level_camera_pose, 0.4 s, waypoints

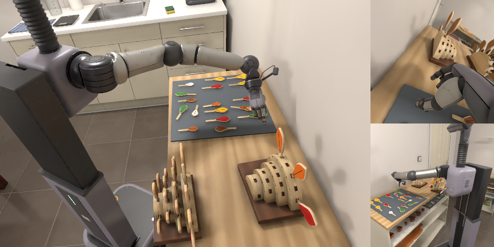R 235 640 715, 33 94 -8, -22 0 -97, 34, tips 13 8 105, 12 71 105, 5 37 62, -8 34 55. Base. Camera 712, -7 67 74, 99 11 0
R559660429533594492478500403034t500500500i500500500m500500500r500500500 B500500500

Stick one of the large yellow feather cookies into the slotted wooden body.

Ri500500501 B549529543
